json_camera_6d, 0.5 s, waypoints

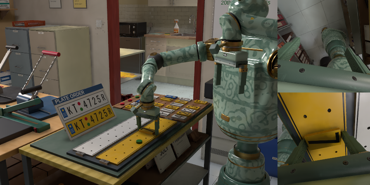R 44 179 1461, 4 93 36, -84 -16 51, 85. L 304 -23 1037, 1 96 28, -39 -26 89, 110. Base. Camera 629, -1 -96 -28
{"right": {"position": [0.044, 0.179, 1.461], "rotation": [-0.537, 0.322, -0.780, -0.843, -0.158, 0.515], "gripper": 0.085}, "left": {"position": [0.304, -0.023, 1.037], "rotation": [-0.922, 0.118, -0.369, -0.388, -0.257, 0.885], "gripper": 0.110}, "base": [0.000, 0.000, 0.000]}

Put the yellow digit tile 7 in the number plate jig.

{"right": {"position": [0.044, 0.177, 1.461], "rotation": [-0.538, 0.320, -0.780, -0.842, -0.160, 0.515], "gripper": 0.037}, "left": {"position": [0.303, -0.024, 1.037], "rotation": [-0.922, 0.116, -0.370, -0.388, -0.257, 0.885], "gripper": 0.110}, "base": [0.000, 0.000, 0.000]}
